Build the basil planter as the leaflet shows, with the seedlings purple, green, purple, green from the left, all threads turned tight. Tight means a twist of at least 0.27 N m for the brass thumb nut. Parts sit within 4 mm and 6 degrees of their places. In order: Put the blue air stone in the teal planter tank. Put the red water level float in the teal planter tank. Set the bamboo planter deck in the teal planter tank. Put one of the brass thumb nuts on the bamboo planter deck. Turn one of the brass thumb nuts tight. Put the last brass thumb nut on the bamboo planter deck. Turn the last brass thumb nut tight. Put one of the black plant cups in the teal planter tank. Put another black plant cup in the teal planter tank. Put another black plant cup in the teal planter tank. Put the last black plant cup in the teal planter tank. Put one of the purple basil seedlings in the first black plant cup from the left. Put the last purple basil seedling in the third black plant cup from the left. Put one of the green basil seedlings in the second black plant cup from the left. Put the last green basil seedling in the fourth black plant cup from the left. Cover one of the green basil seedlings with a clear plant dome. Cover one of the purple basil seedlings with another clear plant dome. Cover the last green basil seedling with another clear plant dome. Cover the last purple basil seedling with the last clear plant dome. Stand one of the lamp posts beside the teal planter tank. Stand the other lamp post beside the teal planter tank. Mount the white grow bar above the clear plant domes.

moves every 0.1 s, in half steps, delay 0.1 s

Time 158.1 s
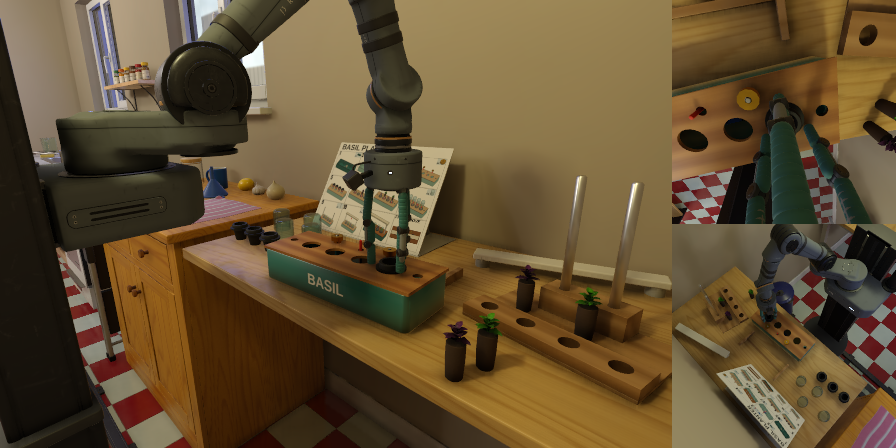C516 R526568418500600500598500479058e503441405

R496456504500500500508
R482446520
R464450540
R447474563
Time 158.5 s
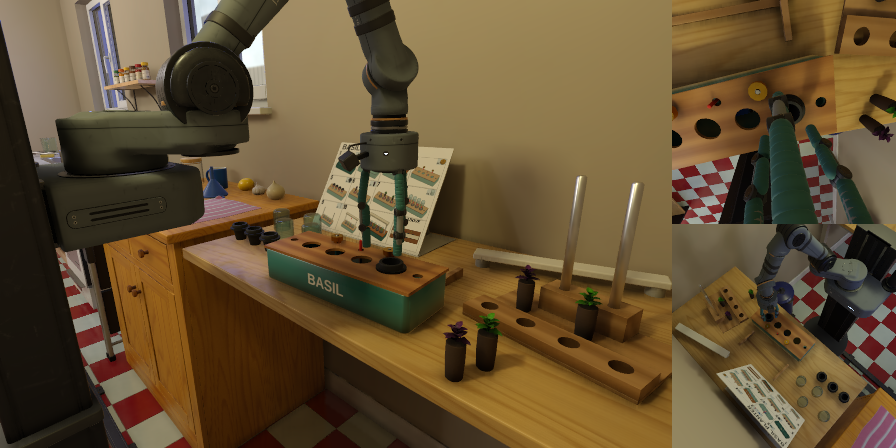C516 R524558420500600500598500478066e497436404

R433498577
R427510585500502502500
R427510585
R427510583
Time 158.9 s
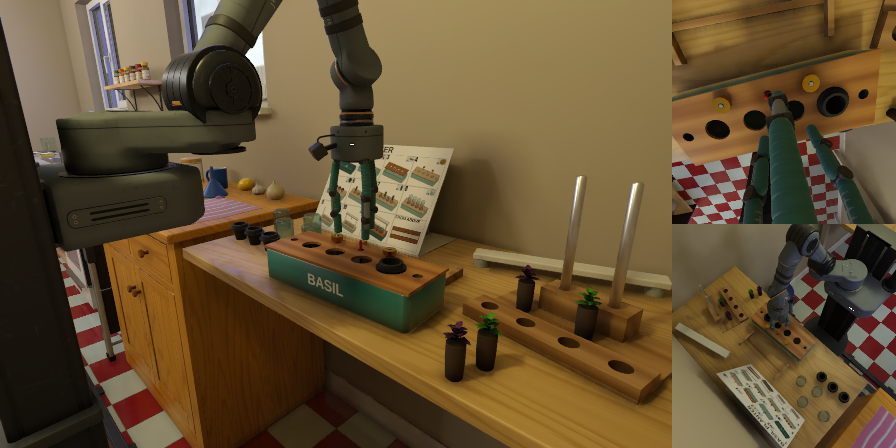C516 R508558439500600500597500478066e487433418

R425510583500502500500
R425510585
R427510585502502502500
R427510585
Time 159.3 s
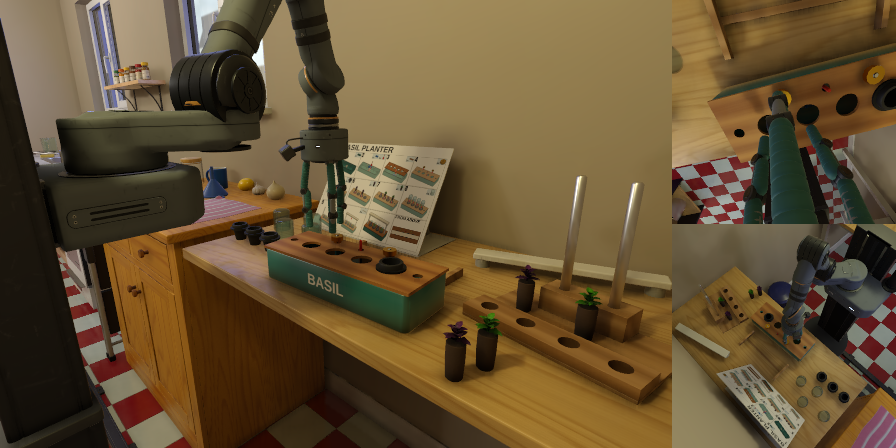C516 R492560458500600499597500476066e479434433

R427512583
R427510583500502500500
R427510585
R427510583502502502500
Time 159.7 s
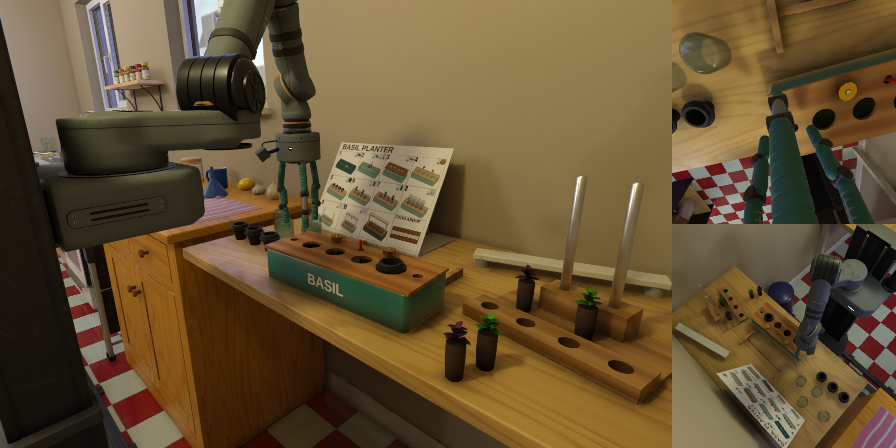C516 R477562476501600499597499475066e469437449

R427510583
R427510583e455524553
R431510581
R439516569502502500500
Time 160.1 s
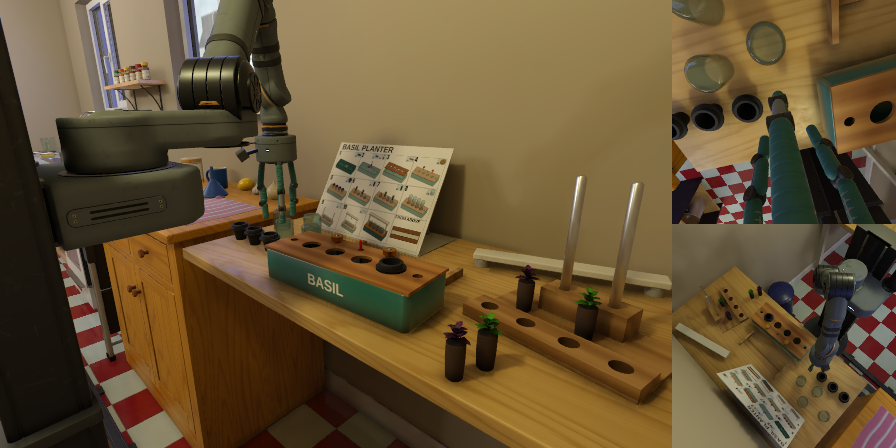C516 R461565494500600499597500474066e459442461

R453522555
R472526534
R490524514
R500516502
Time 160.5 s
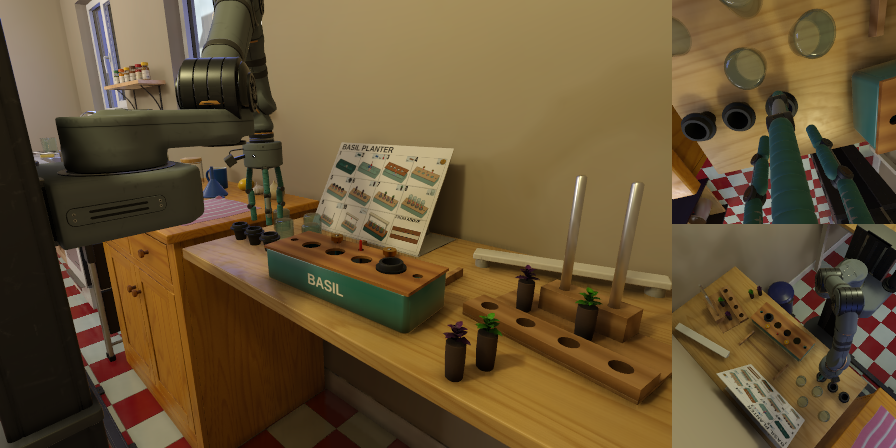C516 R454569502500600500596499473066e454446468

hold
hold
hold
R500512500
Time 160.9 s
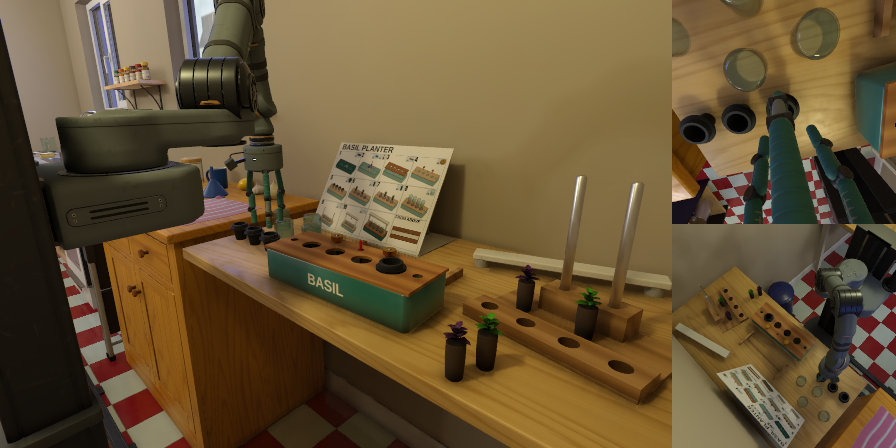C516 R454571502500600500596500473066e454448469

R502524500
R502532502
R502534502
R500528500
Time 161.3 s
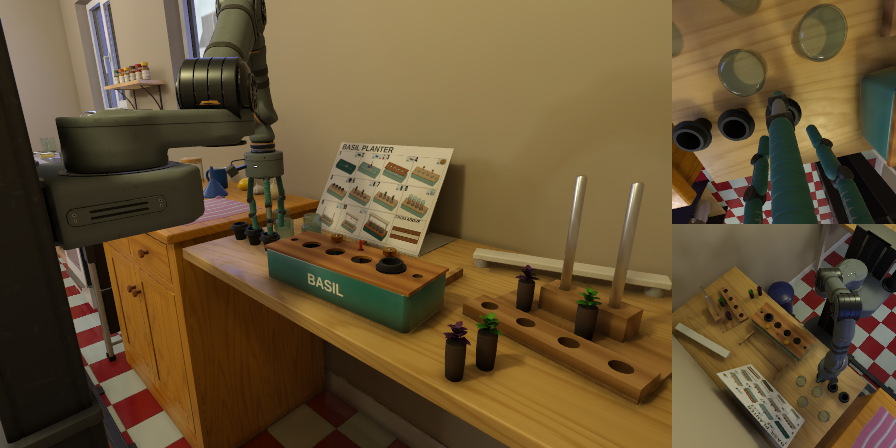C516 R455576502500600500596500473066e454451471

R500518500
hold
hold
hold
